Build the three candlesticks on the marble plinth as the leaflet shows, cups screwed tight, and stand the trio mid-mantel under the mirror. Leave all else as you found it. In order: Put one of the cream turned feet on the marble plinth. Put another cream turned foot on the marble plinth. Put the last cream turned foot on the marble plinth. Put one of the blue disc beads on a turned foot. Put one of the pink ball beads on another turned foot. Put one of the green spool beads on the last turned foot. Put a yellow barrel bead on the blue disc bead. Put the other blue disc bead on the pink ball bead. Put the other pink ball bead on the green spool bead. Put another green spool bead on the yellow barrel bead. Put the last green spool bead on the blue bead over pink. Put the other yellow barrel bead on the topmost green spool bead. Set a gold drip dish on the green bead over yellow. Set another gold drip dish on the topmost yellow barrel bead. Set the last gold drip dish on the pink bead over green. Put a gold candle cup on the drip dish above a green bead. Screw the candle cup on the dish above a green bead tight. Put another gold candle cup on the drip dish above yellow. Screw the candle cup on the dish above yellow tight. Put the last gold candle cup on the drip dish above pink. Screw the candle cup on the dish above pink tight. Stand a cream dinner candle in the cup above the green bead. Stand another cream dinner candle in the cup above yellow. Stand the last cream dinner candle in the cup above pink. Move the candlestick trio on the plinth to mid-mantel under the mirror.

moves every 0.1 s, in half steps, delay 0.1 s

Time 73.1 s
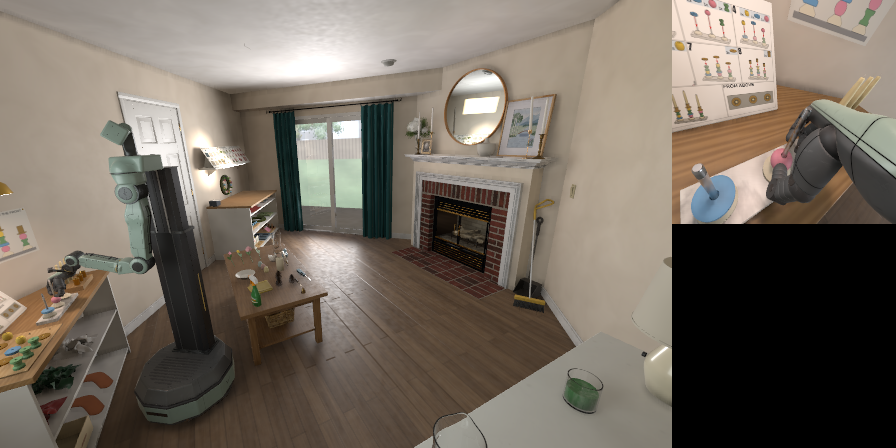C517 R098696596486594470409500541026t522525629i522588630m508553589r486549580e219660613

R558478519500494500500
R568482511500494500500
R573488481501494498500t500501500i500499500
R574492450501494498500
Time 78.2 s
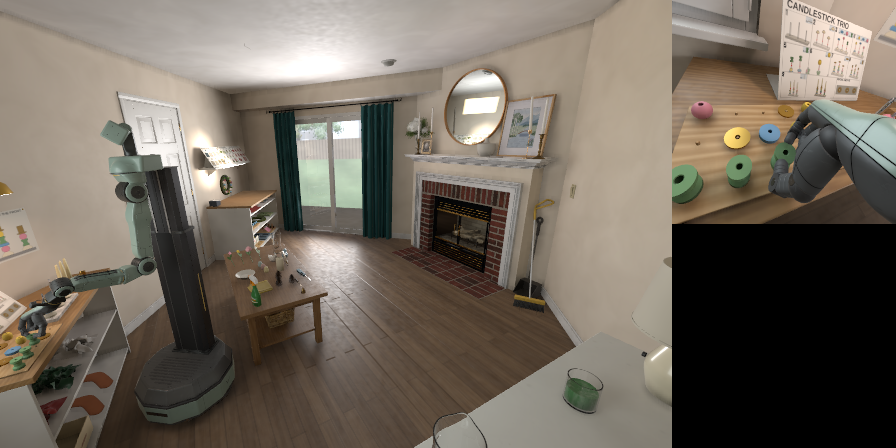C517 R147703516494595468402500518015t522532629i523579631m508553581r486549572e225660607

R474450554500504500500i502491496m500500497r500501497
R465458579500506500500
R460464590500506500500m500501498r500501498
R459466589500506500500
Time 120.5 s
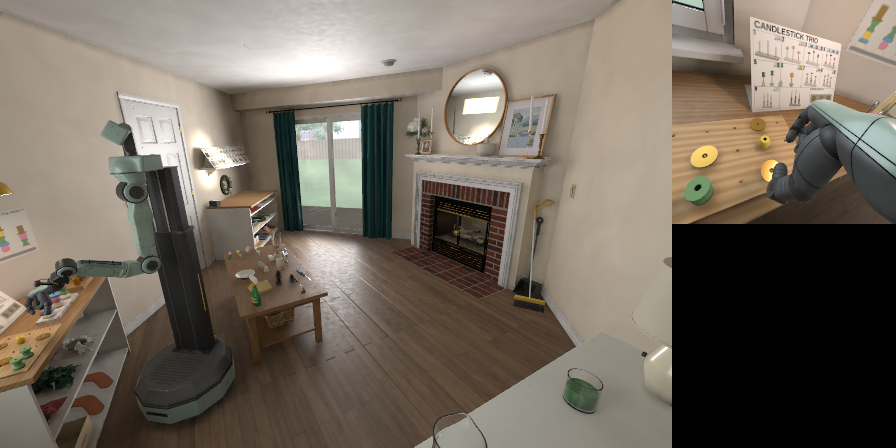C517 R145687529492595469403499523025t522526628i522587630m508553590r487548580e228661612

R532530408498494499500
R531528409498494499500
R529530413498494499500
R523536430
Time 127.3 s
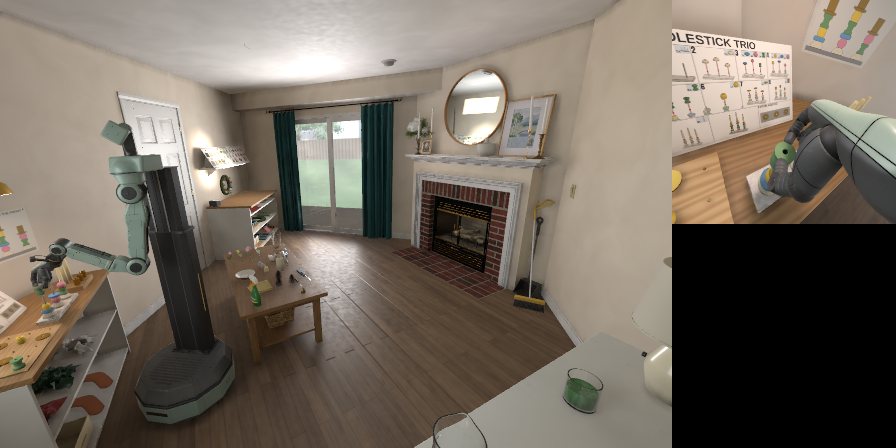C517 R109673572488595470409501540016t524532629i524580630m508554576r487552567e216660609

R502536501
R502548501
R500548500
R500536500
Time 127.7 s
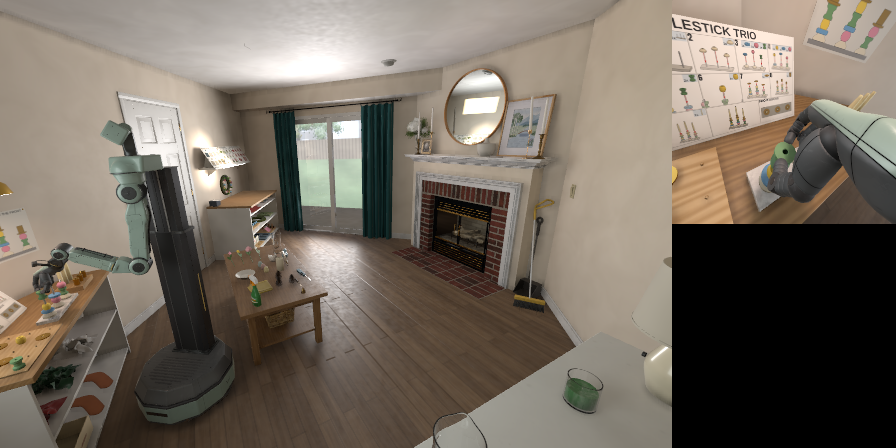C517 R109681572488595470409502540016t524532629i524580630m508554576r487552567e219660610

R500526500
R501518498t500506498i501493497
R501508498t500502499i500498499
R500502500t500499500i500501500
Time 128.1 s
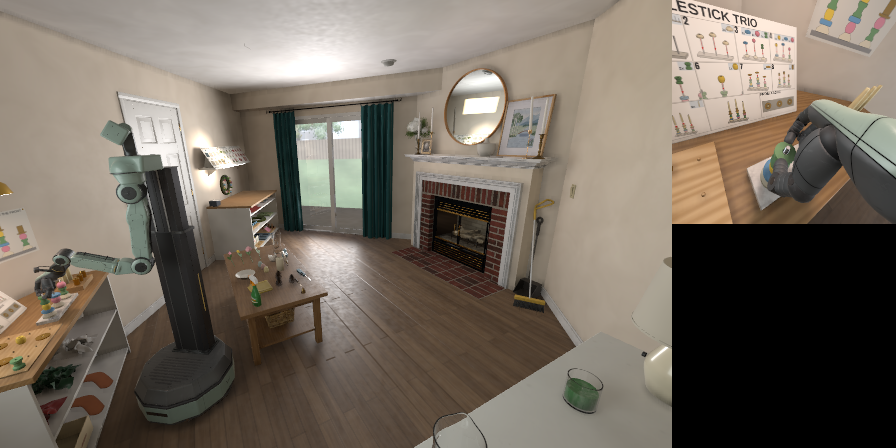C517 R109687572488595470409501540016t524532629i524580630m508554576r487552567e221660611

hold
Rt500499500
Rt500499500i500501500
Rt500496501i500503500
Rt500494501i499504500
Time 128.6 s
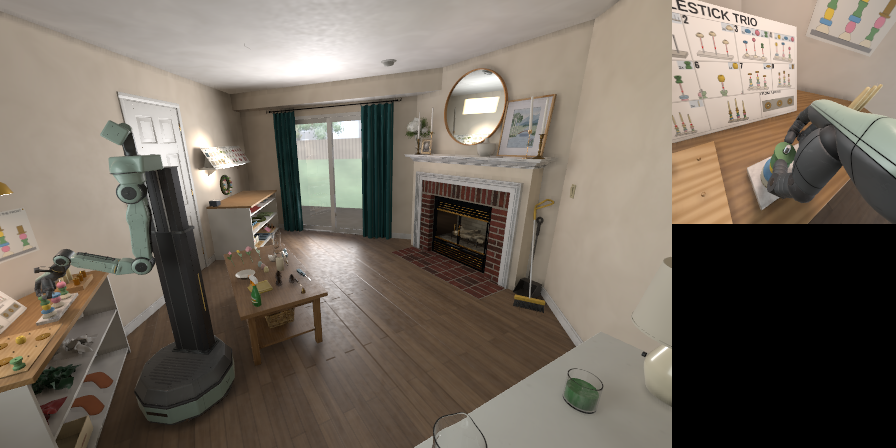C517 R109688572488595470409501540019t524530629i523582631m508554576r487552567e222660611

Rt500496500m500500501r500499501
Rt499500499m500499506r500498506
Rm500500507r500497508
Rm500500507r500497508
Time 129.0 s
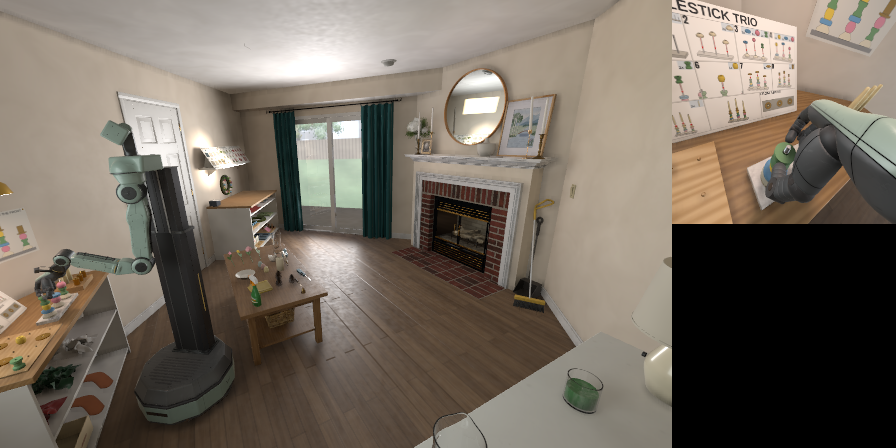C517 R109688572488595470409501540025t523525629i522586631m508554578r487551569e221660611

Rm500500506r500499506
Rm500499505r500500504
Rm500499504
R500498500
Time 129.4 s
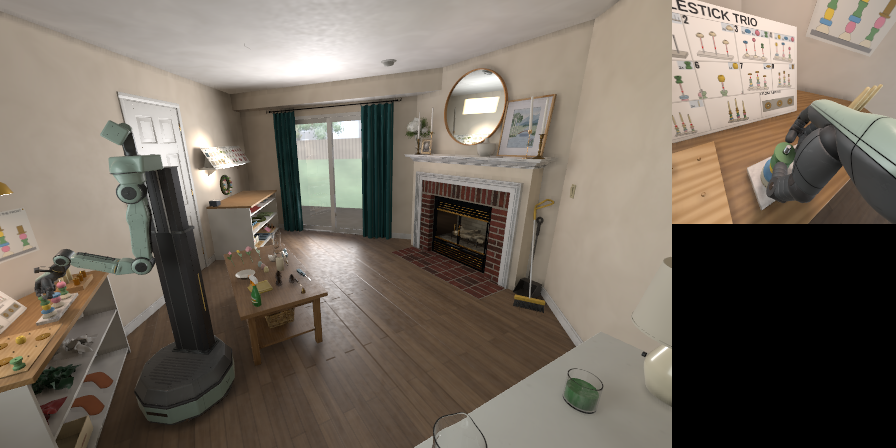C517 R109688572488595470409501540024t523527629i522586631m508553587r487548578e221660611

R500490500
R501480498
R507470492
R513466482
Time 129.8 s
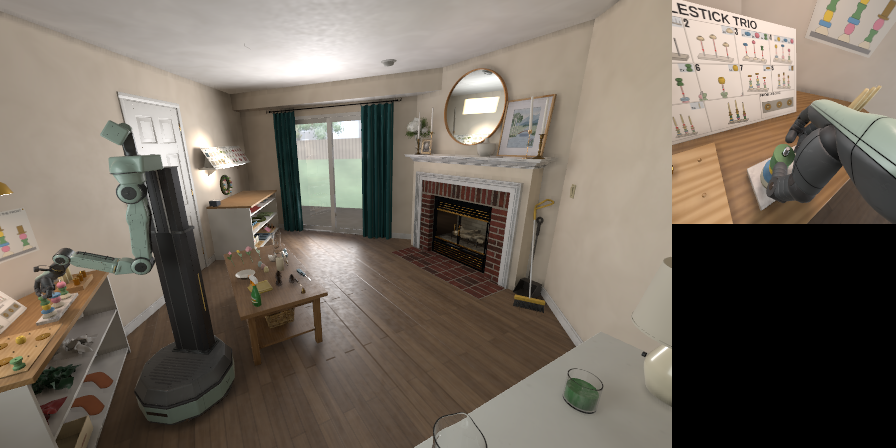C517 R109685572488595470409501540023t523527629i522586631m508553589r487549579e221660611

R524472461500498500500
R535482442500494500500
R544488426500494500500
R549490417500494500500
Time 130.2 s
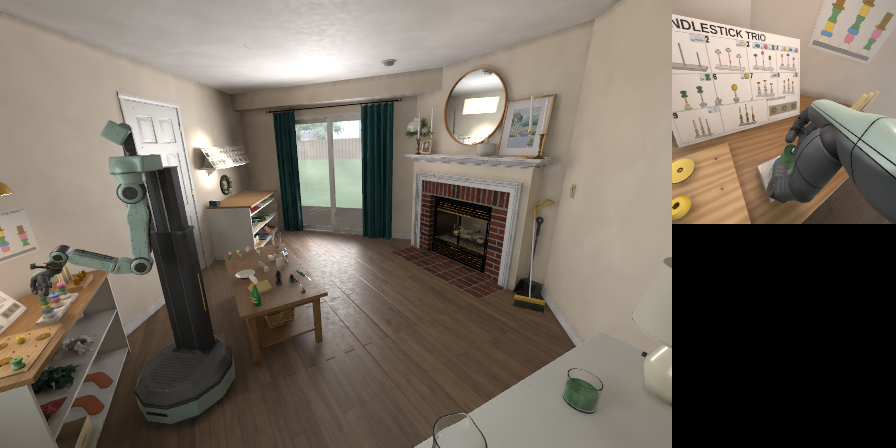C517 R114679564488595470408501539023t523527629i522586631m508553589r487549579e221660609

R551496414500492500500
R552502412498492499500t500499500i500501500
R553510415498492499500
R553516415498492499500
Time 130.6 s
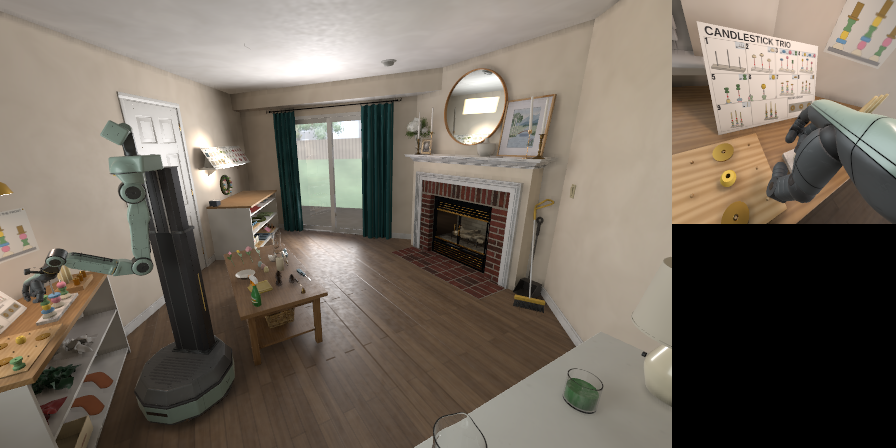C517 R125678545489595470406500534024t523526629i522586631m508553589r487549579e221660607

R550520416498492499500
R550522416500492500500
R550526416500492500500
R549528417498492499500
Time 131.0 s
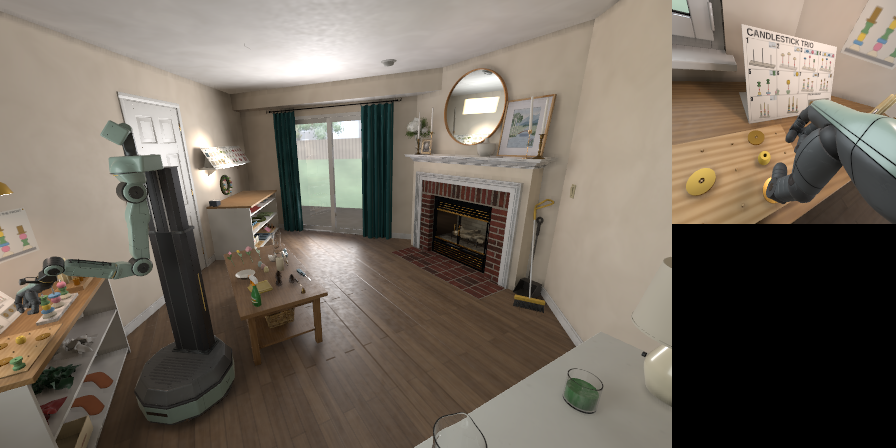C517 R137682527490595469404500529025t523526629i522587631m508553589r487549579e221660603

R549528417498492499500
R551528418499492497500
R551528418499494497500
R550526416498494499500
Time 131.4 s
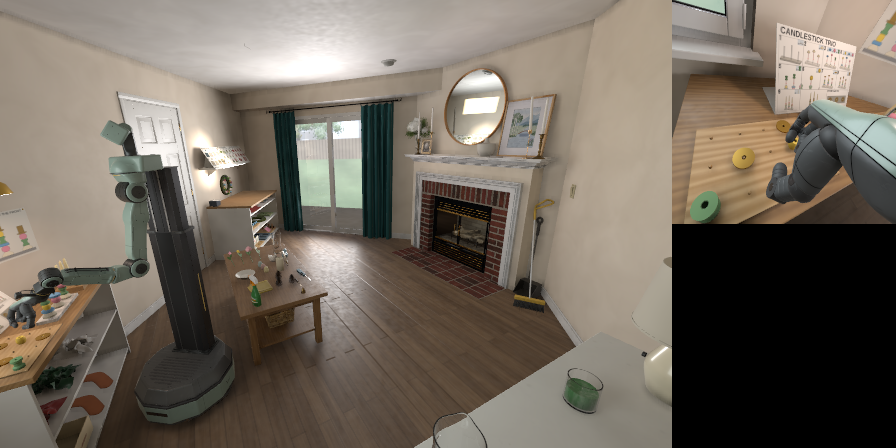C517 R148689508492595469403500524025t523526629i522587631m508553589r487549579e220659597

R549526417500492500500
R548528424500492500500
R537534438498494499500
R525540459498496499500
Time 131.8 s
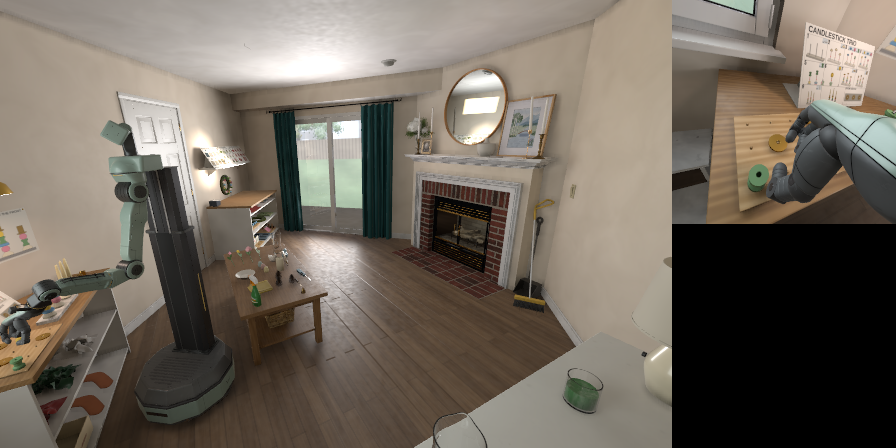C517 R159695490493595469402499519025t523526629i522587631m508553589r487549579e220657587

R512534479
R504526493
hold
R502504501
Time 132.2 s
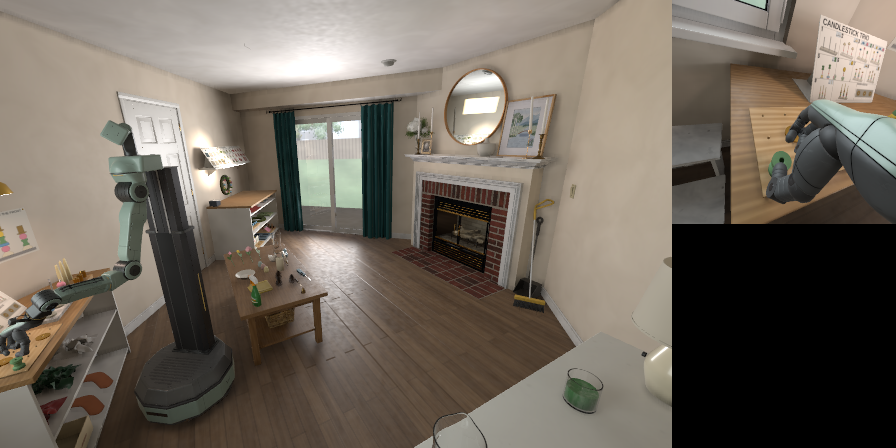C517 R162703484494595468402500518025t523526629i522587631m508553589r487549579e220656583

hold
hold
hold
R499506502
R500514500
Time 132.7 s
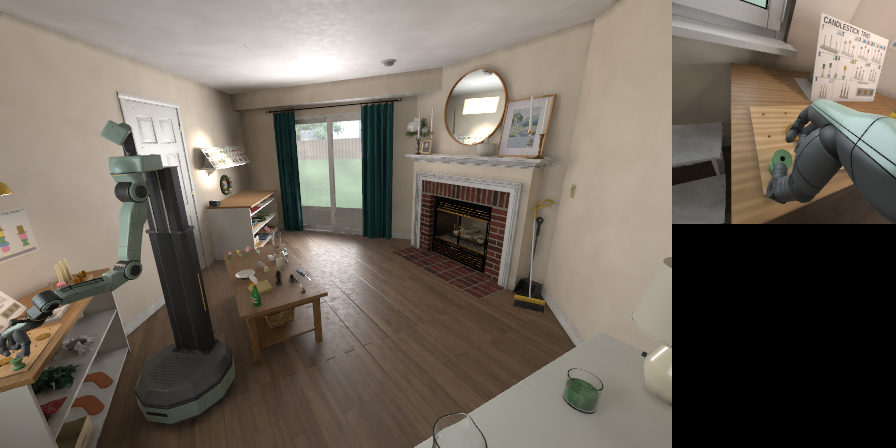C517 R163703484494595468402500518025t523526629i522587631m508553589r487549579e220656583

R500522500
R500524500
R502520501
R500514500
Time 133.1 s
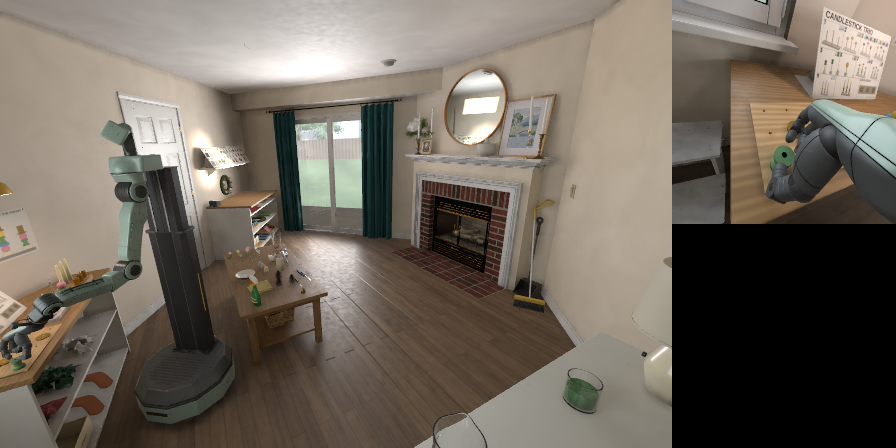C517 R162707484494595468402500518025t523526629i522587631m508553589r487549579e220656584

hold
R500502500
hold
Rt499504500i500496500
Rt499505500i500495500
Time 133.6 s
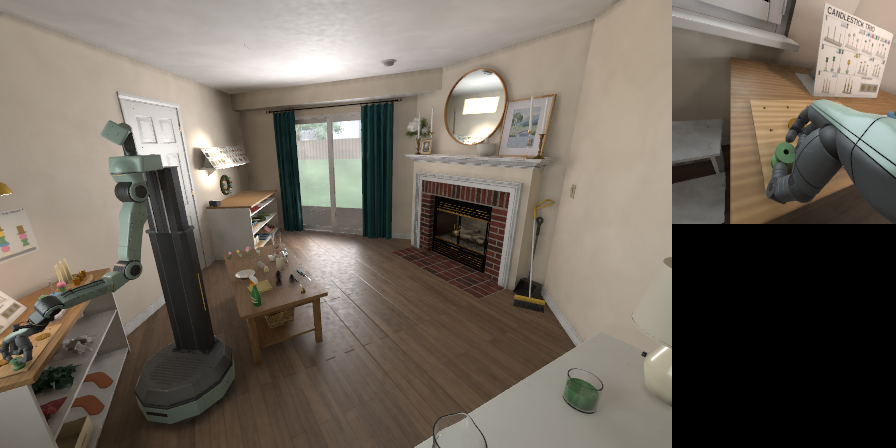C517 R163709484494595468402500518025t523526629i522587631m508553589r487549579e220656584

Rt500504500i501495500
Rt500503500i500495500
Ri500495500
Rt500499500i500498499
Rt501503498i501496497m500500497r500500498
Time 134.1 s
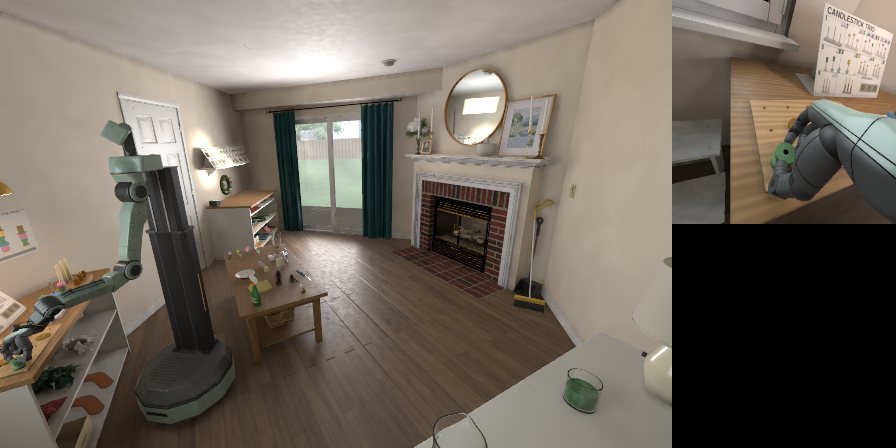C517 R163709484494595468402500518017t522530629i523580631m508553589r487549579e220656584

Rt501507497i501493496m500500496r500500496
R500496500m500500496
R500488500t500508498i501491498m500500496r500500497
R500478500m500500496r500500497
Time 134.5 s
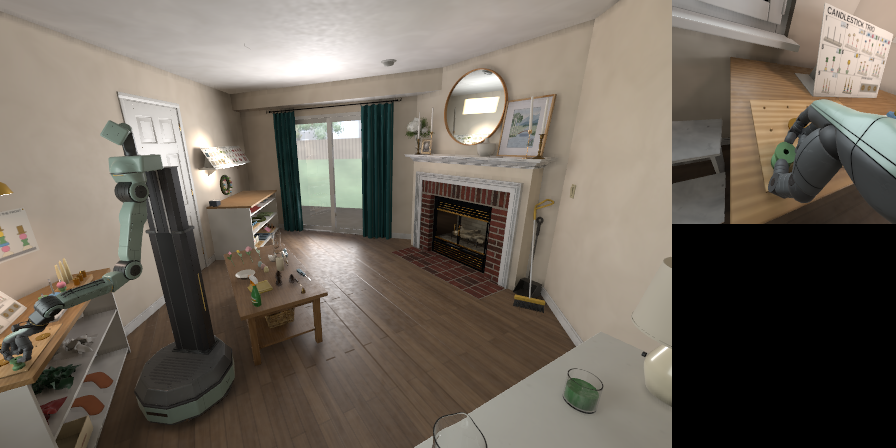C517 R163709484494595468402500518016t523531628i523580630m508553585r487549576e220656584

R500466500m500500496r500500497
R496454507i502491496m500500496r500501497
R489446519m500500496r500501497
R477450540500502500500
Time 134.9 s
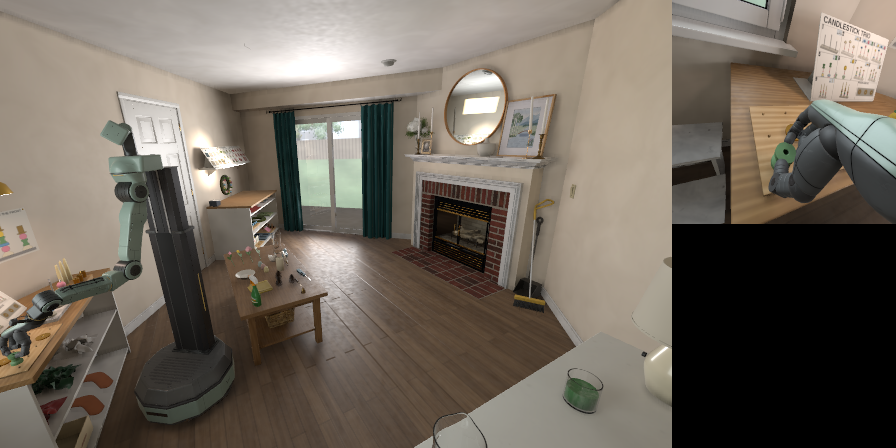C517 R162702485494595468402500518015t522532629i523579631m508553580r487549572e220656584

R463458562500504500500m500501497r500501497
R453466579500506500500
R450470584500506500500
R449472586502506501500r500501499
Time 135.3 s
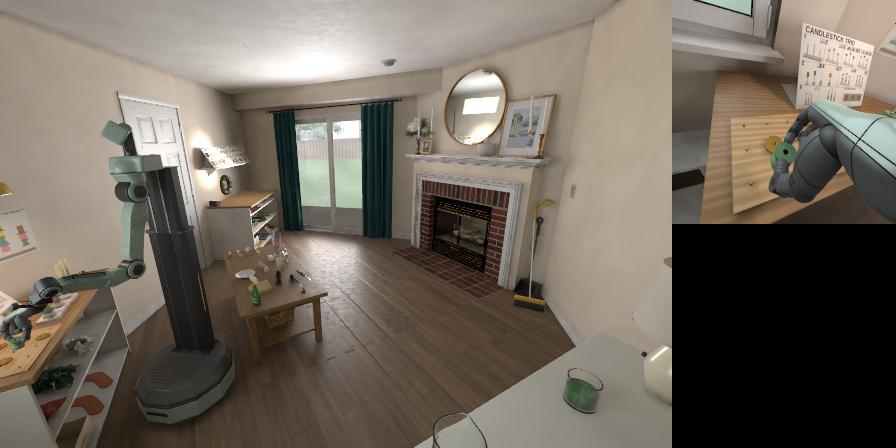C517 R155692497494594468402500520016t522532629i524579630m508554576r487550568e220658592

R450472584502506501500
R450470584502506501500
R450470584500506500500
R451472587500506500500
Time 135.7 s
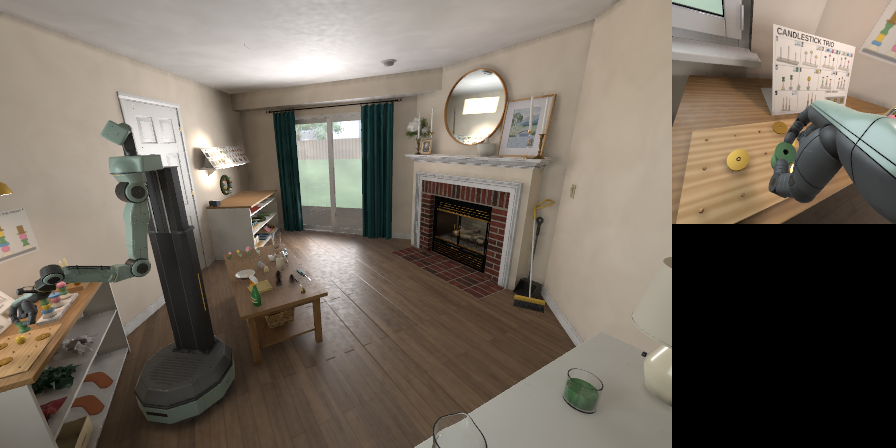C517 R144685516492595468403500524016t522532629i524579630m508554576r487551568e221660601

R450470584502506501500
R450470584502506501500
R450470584501506503500
R450470584502506501500
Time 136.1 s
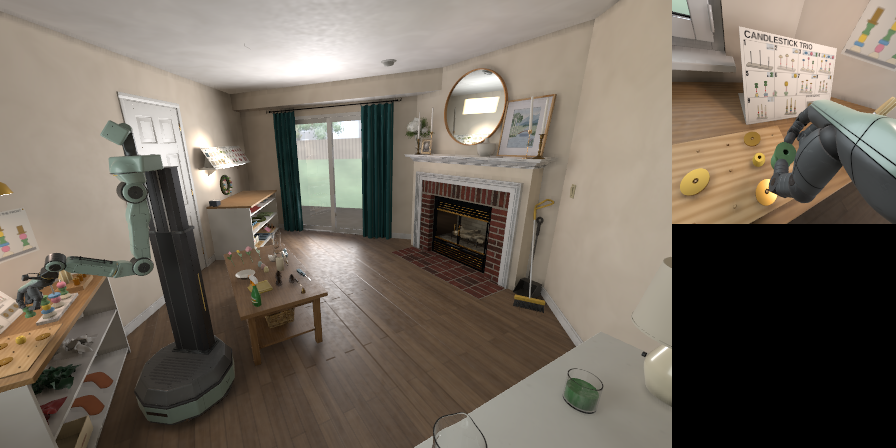C517 R133679535492595468404501528016t522532629i524579630m508554576r487551567e222660606

R450470584502506501500
R450470584502506501500
R452472585502506501500
R452470585500508500500
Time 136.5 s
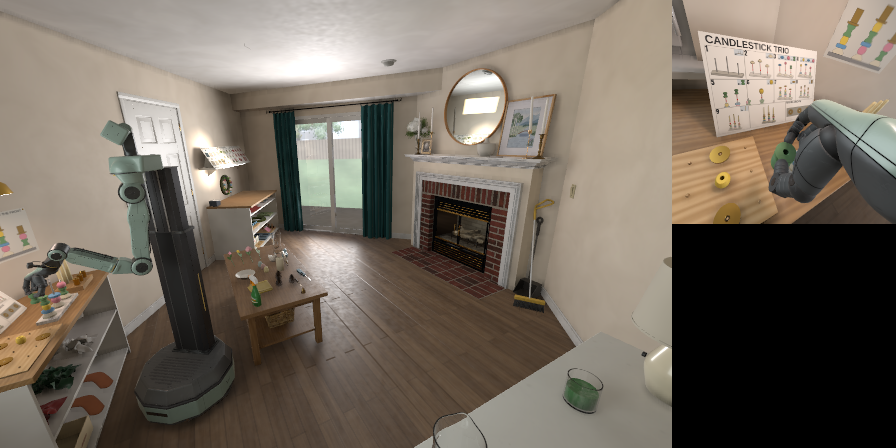C517 R122672554490595469405500532016t522532629i524579630m508554576r487551567e220660608

R450470584
R450470584502506501500
R450470584502508501500
R450470584502506501500
